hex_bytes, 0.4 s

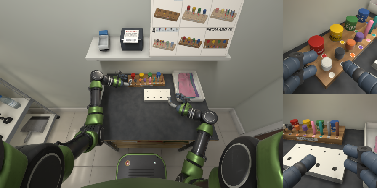R 214 661 398, -32 31 89, 94 0 34, 39, tips 0 -29 146, 12 27 147, -12 27 147. L -101 684 567, 56 54 62, 72 4 -69, 36, tips 0 27 146, 12 -26 147, -12 -26 147. Base. Head 0 57. Camera 787, 0 84 54, 100 0 0

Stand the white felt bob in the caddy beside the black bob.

8008008008008008009808007C07FE80084180180084080175F8CB59C98080568E9ED8008308018007B88018007B8801800800800800800
